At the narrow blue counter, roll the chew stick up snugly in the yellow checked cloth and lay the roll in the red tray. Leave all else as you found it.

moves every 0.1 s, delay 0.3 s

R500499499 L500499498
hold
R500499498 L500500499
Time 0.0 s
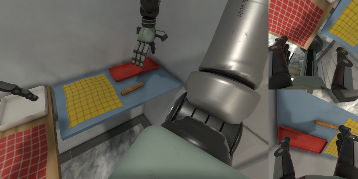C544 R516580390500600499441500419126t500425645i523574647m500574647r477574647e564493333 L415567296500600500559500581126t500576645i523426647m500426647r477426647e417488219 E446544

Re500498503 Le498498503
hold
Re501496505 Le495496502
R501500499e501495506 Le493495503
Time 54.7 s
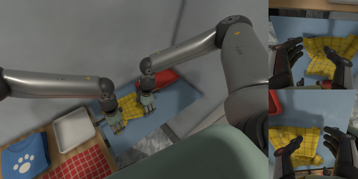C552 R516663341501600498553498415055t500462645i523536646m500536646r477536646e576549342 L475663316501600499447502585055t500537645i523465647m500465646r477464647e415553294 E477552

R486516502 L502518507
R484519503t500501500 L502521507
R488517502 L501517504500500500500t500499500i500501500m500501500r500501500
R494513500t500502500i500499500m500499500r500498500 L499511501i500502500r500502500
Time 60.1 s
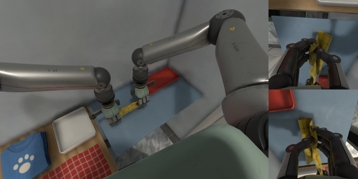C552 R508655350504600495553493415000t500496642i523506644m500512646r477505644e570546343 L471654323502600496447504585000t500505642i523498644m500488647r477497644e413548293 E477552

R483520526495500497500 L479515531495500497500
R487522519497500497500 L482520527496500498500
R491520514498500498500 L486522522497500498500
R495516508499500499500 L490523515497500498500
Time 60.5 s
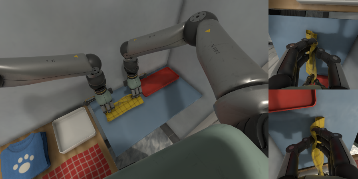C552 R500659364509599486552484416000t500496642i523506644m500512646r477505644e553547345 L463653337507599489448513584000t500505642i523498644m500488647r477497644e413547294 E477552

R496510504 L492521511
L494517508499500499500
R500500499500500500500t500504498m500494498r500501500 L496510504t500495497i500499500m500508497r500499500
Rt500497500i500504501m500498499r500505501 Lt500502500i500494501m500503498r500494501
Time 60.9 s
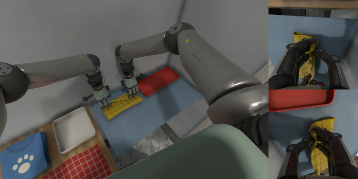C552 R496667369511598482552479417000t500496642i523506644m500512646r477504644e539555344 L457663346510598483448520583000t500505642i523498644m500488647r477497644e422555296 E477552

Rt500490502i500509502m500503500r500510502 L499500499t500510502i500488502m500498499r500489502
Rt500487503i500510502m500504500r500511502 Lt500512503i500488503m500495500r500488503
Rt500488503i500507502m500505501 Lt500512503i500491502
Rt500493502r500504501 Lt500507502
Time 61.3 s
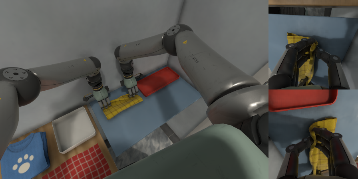C552 R496668370511598482552479417000t500494642i523507644m500512646r477507644e538556343 L456667348511598482449521583000t500506642i523495644m500489647r477494644e427560297 E477552

Lt500503500r500498500
hold
hold
hold
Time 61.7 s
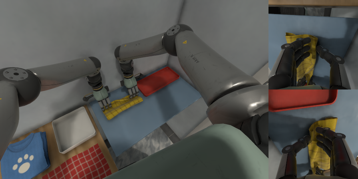C552 R496668370511598482552479417016t500483645i523516647m500516647r477516646e538556343 L456667348511598483449521583016t500518645i523484647m500484647r477484647e427560297 E477552

hold
hold
hold
L499499497
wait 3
R499492500502500501500t500497500i500504500m500503500r500503500 L499493500502500501500t500504500i500496500m500496500r500496500
R498485501503500502500t500493500i500507500m500507500r500506500 L498486500503500502500t500507500i500493500m500493500r500493500e496486499
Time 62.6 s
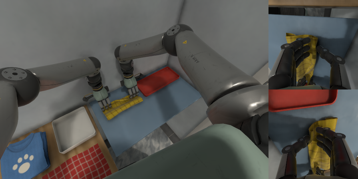C552 R496668370511598482552479417016t500483645i523516647m500516647r477516647e538556343 L456667348511598483449521583016t500518645i523484647m500484647r477484646e426560297 E477552

R497480499505500503500t500490500i500510500m500510500r500510500 L497479495505500503500t500510500i500490500m500490500r500490500e486480499
R494479494506500503500t500488500i500511500m500511500r500511500 L498478487506500504500t500512500i500488500m500489500r500489500
R491486484506500503500t500488500i500512500m500511500r500512500 L499483472505500503500t500512500i500489500m500489500r500489500
R488494474505500503500m500508500 L500489457504500502500i500492500
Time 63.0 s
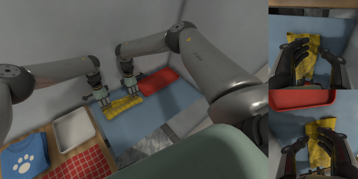C552 R495665370509598485552483416023t500479645i523520647m500520647r477520647e540554344 L455664348509599486448517584024t500522645i523480647m500480647r477480646e425558296 E477552

R487498468504500503500 L501492450503500501500
R487499467503500502500 L502494448502500501500
R487500467503500502500 L502494446502500502500e475494486
R488501468504500502500 L502494446503500502500e479493487
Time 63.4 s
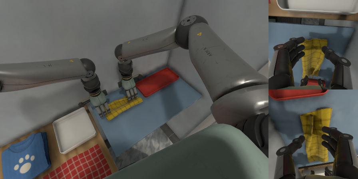C552 R491661363505600494553492415046t500467645i523532647m500531647r477532647e547550345 L455659335505600493448508585047t500533645i523468647m500468647r477468647e410551292 E477552

R491500473503500502500 L503494446503500502500e483494489
R493499480502500502500 L503494448502500501500
R496501489 L502497457501500501500
R498500496 L501497470501500501500
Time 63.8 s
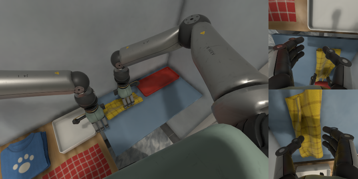C552 R486660350501600499553498415049t500466645i523533647m500533647r477533647e548550345 L456655313502600498447503585050t500535645i523467647m500467647r477467647e398547286 E477552

L501498484
hold
hold
hold
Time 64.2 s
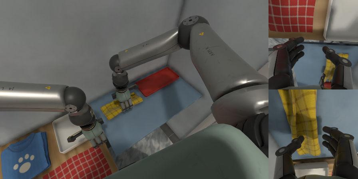C552 R484661346500600500553500415049t500466645i523533647m500533647r477533647e548551345 L456654297500600501447500585050t500535645i523467647m500467647r477467647e394546283 E477552

hold
hold
hold
L501500500
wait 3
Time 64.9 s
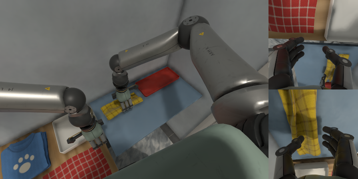C552 R484661346500600500553500415049t500466645i523533647m500533647r477533647e548551345 L456654297500600500447500585050t500535645i523467647m500467647r477467647e394546283 E477552

R500505500500499500500
R500511500500498500500
R500515500500497500500
R500517500 L500499499
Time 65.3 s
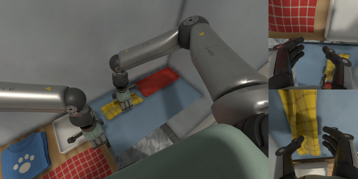C552 R484661346500600500553500415049t500466645i523533647m500533647r477533647e548551345 L456654297500600500447500585050t500535645i523467647m500467647r477467647e394546283 E477552

R500517499
R501515500
R501512499
R500508499
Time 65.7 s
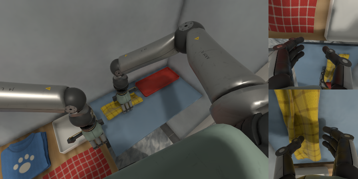C552 R484668347500600500556500417049t500466645i523533647m500533647r477533647e546554345 L456654297500600500447500585050t500535645i523467647m500467647r477467647e394546283 E477552

R500504499
hold
Rt500498500
Rt500503500i500496500m500496500r500496500
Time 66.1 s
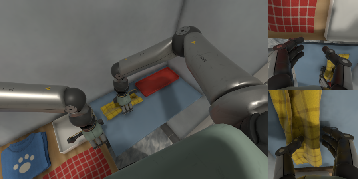C552 R484672347500600500556500417048t500467645i523533647m500533647r477533647e545558345 L456654297500600500447500585050t500535645i523467647m500467647r477467647e394546283 E477552

Rt500505500i500495500m500495500r500495500
Rr500495500
Ri500495500m500495500r500495500
Rt500505500i500495500m500495500r500495500
Ri500495500m500495500r500495500
